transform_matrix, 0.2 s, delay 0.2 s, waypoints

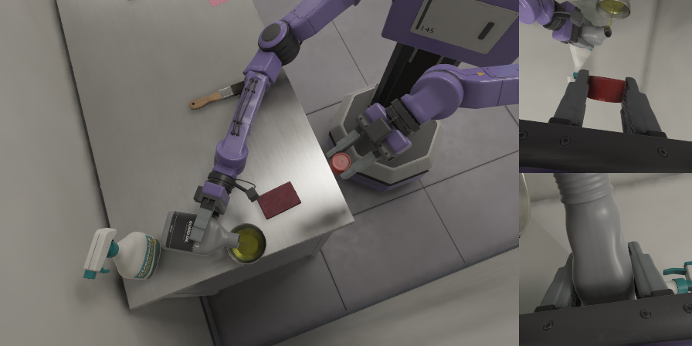R 840 -365 92, 100 10 0, 0 2 100, 51. L 604 -133 248, 69 -51 -51, 59 81 0, 38. Camera 860 -130 927, -25 -20 -95, -41 91 -8
right matrix: -0.100 -0.004 0.995 0.840 0.995 0.016 0.100 -0.365 -0.017 1.000 0.003 0.092; gripper: 0.051
left matrix: -0.409 0.592 0.694 0.604 0.296 0.806 -0.513 -0.133 -0.863 -0.004 -0.505 0.248; gripper: 0.038

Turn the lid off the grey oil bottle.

right matrix: -0.099 -0.005 0.995 0.840 0.994 0.035 0.100 -0.366 -0.035 0.999 0.002 0.092; gripper: 0.041
left matrix: -0.408 0.581 0.704 0.603 0.294 0.814 -0.501 -0.134 -0.864 0.002 -0.503 0.248; gripper: 0.029
